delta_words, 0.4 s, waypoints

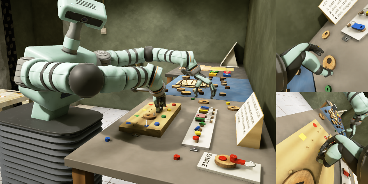R 95 303 925, 8 100 4, 43 -7 90, 0, tips 15 30 90, 17 43 91, 5 38 53. L 327 281 1120, 0 100 0, -94 0 34, 61, tips 13 -3 104, 20 -77 106, 5 -76 105. Base. Camera 1118, 0 23 97, 100 -1 0

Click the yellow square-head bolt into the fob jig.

R up 2 tipaway 0 open 1t500505498i500495498m500500500 L up 1 tipaway 0 open 1t500501500i500500500m500500500 B500500500
